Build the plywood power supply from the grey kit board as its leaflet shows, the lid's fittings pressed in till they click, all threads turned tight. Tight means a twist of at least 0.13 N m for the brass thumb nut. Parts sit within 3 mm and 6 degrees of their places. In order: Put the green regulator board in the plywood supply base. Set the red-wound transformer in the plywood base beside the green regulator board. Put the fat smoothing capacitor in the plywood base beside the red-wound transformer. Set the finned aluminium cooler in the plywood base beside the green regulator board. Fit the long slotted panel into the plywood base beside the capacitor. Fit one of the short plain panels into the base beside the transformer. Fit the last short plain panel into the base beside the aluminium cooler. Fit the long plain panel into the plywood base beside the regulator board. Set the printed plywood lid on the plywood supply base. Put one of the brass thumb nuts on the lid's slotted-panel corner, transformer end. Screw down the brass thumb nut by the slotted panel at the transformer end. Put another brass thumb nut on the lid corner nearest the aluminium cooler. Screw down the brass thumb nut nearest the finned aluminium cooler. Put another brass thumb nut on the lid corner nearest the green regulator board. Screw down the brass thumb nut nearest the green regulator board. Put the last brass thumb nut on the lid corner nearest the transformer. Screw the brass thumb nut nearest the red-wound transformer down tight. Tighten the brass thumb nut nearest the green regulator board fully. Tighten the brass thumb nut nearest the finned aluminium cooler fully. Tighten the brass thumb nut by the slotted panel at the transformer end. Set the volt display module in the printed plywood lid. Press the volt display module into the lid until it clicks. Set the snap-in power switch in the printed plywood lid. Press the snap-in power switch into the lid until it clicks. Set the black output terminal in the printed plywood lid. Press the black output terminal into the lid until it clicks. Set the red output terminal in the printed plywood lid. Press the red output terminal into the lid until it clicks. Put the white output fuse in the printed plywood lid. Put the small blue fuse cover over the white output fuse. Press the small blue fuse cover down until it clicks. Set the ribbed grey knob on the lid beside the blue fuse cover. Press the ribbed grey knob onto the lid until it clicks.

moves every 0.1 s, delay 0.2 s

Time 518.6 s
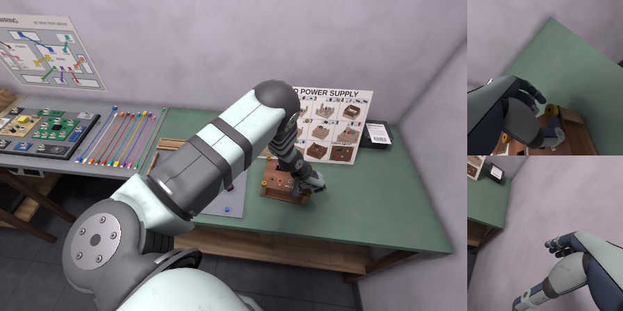C552 R631553207500600500568500573081t513490603i518589604m503590605r489590602e559502209 L564669344501600500400501494015t515480591i514441592m505464562r492466555e515561323 E543552

hold
hold
L498500498
L498501497500500501500
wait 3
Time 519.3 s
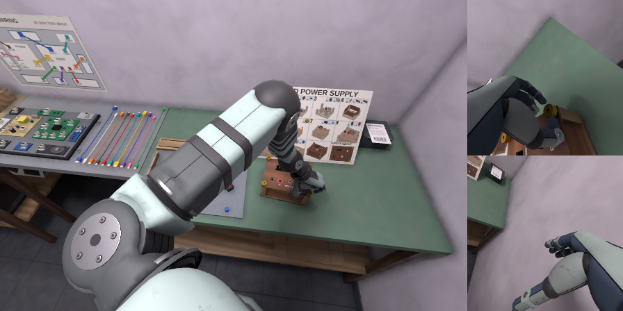C552 R631553207500600500568500573081t513490603i518589604m503590605r489590602e559502209 L563670344500600500400500494015t514480590i514442592m505463562r492466555e515561323 E543552

Lt501497500i501504499
Lt501495500i501505499
Li501505500
Li500505500
Lt500498500i500505500
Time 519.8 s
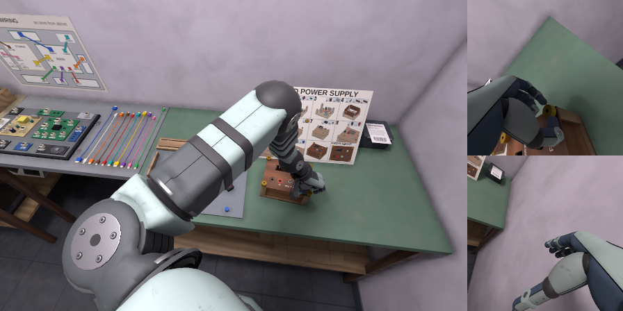C552 R631553207500600500568500573081t513490603i518589604m503590605r489590602e559502209 L563670344500600500400500494012t514478590i515444591m505463562r492466555e515561323 E543552

Lt500498500i500501500
Lt499500500
Lt501492496i502509495m500500499r500500499
Lt502483491i504518489m500500497r500500498
Lt503477485i505523482
L498500499500503500500t502481489i504520486m500500497r500500498
